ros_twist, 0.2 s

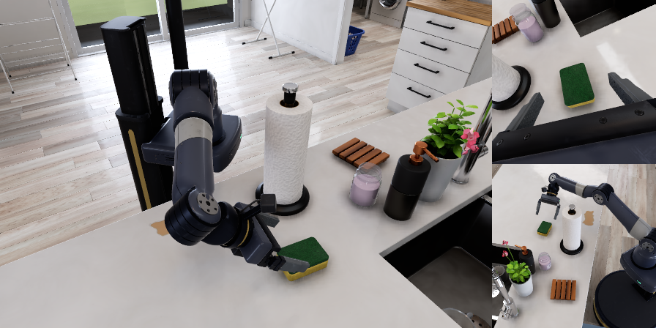R 426 -523 91, 62 46 -63, 60 -80 0, 110. Camera 459 -976 626, -19 77 -61, 97 24 -1

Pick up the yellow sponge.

twist: {linear: {x: 0.000, y: 0.000, z: 0.000}, angular: {x: 0.00, y: 0.00, z: 0.00}}
gripper: {position: 0.110}
